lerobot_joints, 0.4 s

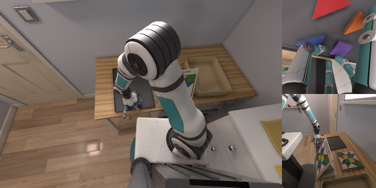R joints -49 33 125 -11 37 165, 312 248 31, -7 -27 -96, -26 -92 28, 34, tips 0 -25 147, 111 -36 131, 14 20 146, -15 20 147, -113 -37 129. Torso joints 672. Base. Camera 5 192 818, 46 2 -89, 4 -100 0
{"j1.pos": -49.4, "j2.pos": 33.0, "j3.pos": 125.0, "j4.pos": -11.4, "j5.pos": 37.2, "j6.pos": 165.3, "grip.pos": 21, "thumb_x.pos": 0.0, "thumb_y.pos": -25.0, "thumb_z.pos": 146.8, "index_x.pos": 111.3, "index_y.pos": -36.2, "index_z.pos": 130.6, "middle_x.pos": 14.2, "middle_y.pos": 20.4, "middle_z.pos": 146.3, "ring_x.pos": -14.9, "ring_y.pos": 20.0, "ring_z.pos": 146.5, "little_x.pos": -112.6, "little_y.pos": -36.5, "little_z.pos": 129.2, "t1.pos": 671.5, "forward.pos": 0.0, "left.pos": 0.0, "turn_left.pos": 0.0}

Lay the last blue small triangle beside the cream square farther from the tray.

{"j1.pos": -48.9, "j2.pos": 30.1, "j3.pos": 126.4, "j4.pos": -9.2, "j5.pos": 35.7, "j6.pos": 164.6, "grip.pos": 18, "thumb_x.pos": 0.0, "thumb_y.pos": -22.5, "thumb_z.pos": 145.8, "index_x.pos": 112.9, "index_y.pos": -36.6, "index_z.pos": 128.9, "middle_x.pos": 13.7, "middle_y.pos": 18.9, "middle_z.pos": 145.9, "ring_x.pos": -13.4, "ring_y.pos": 18.5, "ring_z.pos": 146.0, "little_x.pos": -112.6, "little_y.pos": -36.4, "little_z.pos": 129.3, "t1.pos": 671.5, "forward.pos": 0.0, "left.pos": 0.0, "turn_left.pos": 0.0}
